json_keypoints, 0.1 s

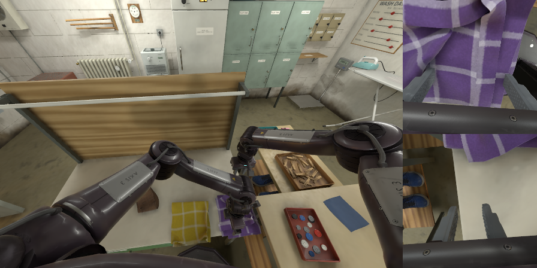R 534 -136 887, 0 0 -100, -27 96 0, 36. L 322 -104 815, -1 -1 -100, -96 -28 1, 103. Base. Head 9 45. Camera 136 10 1551, 70 11 -71, 15 -99 0
{"right": {"points": [534.6, -136.3, 1006.9, 541.7, -163.2, 886.8, 526.3, -109.3, 886.9]}, "left": {"points": [323.6, -103.5, 934.6, 263.2, -121.2, 815.4, 381.1, -87.4, 813.8]}, "base": [0.0, 0.0, 0.000], "head": [0.149, 0.779]}

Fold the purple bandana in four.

{"right": {"points": [535.0, -136.2, 1006.7, 542.0, -163.1, 886.6, 526.6, -109.1, 886.7]}, "left": {"points": [325.1, -101.5, 932.8, 262.6, -119.6, 814.2, 382.9, -85.0, 811.6]}, "base": [0.0, 0.2, 0.000]}
